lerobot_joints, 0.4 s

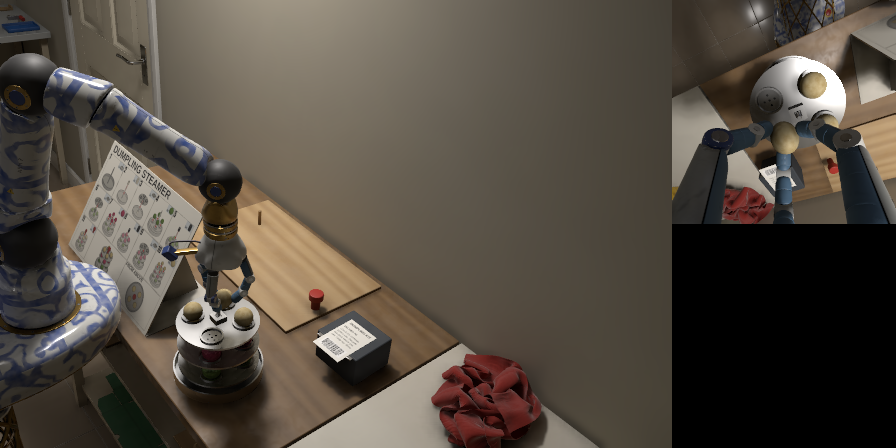R joints 82 10 36 113 -6 59 -80, 311 -285 1075, 1 0 -100, 79 61 1, 31, tips 0 -23 146, 20 12 146, -21 12 146. Torso joints 576. Base. Camera -189 -1107 1861, 58 62 -53, 76 -64 9
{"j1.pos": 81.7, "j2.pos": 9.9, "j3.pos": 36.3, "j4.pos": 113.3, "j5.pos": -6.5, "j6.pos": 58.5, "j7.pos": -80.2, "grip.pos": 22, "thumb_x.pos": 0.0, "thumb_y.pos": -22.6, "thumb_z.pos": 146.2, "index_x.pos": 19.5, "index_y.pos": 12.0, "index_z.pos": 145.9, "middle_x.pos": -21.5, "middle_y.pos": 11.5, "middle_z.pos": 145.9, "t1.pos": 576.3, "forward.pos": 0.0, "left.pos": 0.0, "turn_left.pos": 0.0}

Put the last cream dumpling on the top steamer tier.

{"j1.pos": 84.5, "j2.pos": 9.6, "j3.pos": 34.3, "j4.pos": 116.3, "j5.pos": -6.8, "j6.pos": 55.9, "j7.pos": -86.9, "grip.pos": 11, "thumb_x.pos": 0.0, "thumb_y.pos": -18.5, "thumb_z.pos": 144.7, "index_x.pos": 16.0, "index_y.pos": 9.5, "index_z.pos": 145.4, "middle_x.pos": -17.0, "middle_y.pos": 9.5, "middle_z.pos": 144.4, "t1.pos": 576.3, "forward.pos": 0.0, "left.pos": -0.2, "turn_left.pos": 0.0}
